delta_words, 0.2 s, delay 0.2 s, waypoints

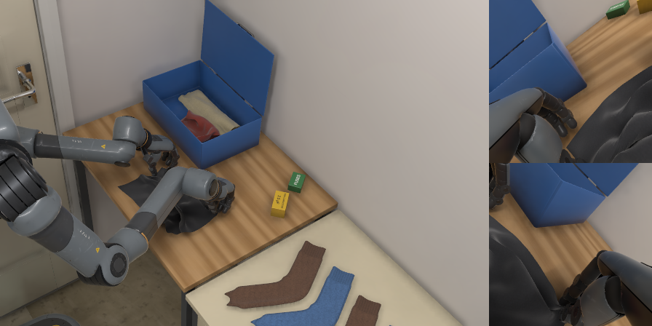R 16 1415 1250, 2 100 0, 51 -1 86, 0, tips 15 37 124, 24 51 125, 6 51 126, -13 48 121. L -147 1417 1397, 0 100 -1, -74 0 -68, 42, tips 17 -16 123, 26 -76 124, 6 -74 124, -15 -74 121. Base. Camera 2242, 5 70 71, 100 -7 0

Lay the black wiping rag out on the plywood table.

R left 1 up 10t505532486i498482492m500488493r499501500 L right 5 up 3 away 5 tipaway 0 close 1t500499500i500499500m500498500r500499500 B500500500
